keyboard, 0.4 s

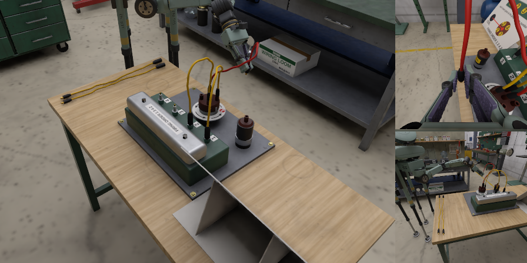R 188 644 1076, 37 63 -68, -86 -4 -50, 14. Base. Camera 864, 1 67 74, 100 -1 0

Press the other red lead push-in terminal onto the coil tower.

> d20 f2 s87 k3 e6 l3 x14
